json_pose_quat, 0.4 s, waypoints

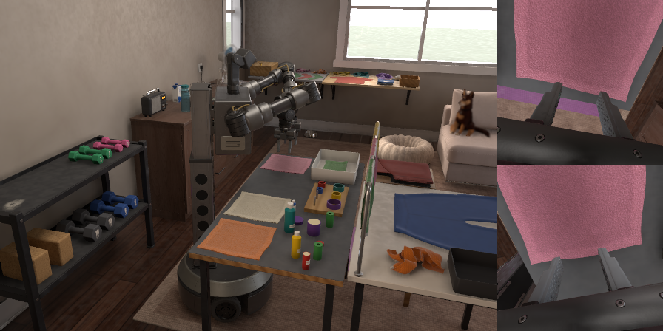R 331 85 111, 0 0 -100, 94 -35 0, 49. L 386 235 110, 0 0 -100, -94 34 0, 49. Base. Camera 24 -2167 906, 5 93 -36, 100 -5 1
{"right": {"position": [0.331, 0.085, 0.111], "rotation": [0.000, 0.822, 0.569, -0.002], "gripper": 0.049}, "left": {"position": [0.386, 0.235, 0.110], "rotation": [0.000, -0.573, 0.820, 0.002], "gripper": 0.049}, "base": [0.000, 0.000, 0.000]}

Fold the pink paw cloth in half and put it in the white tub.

{"right": {"position": [0.329, 0.085, 0.017], "rotation": [0.000, 0.825, 0.565, -0.002]}, "left": {"position": [0.387, 0.234, 0.016], "rotation": [0.000, -0.565, 0.825, 0.002]}}
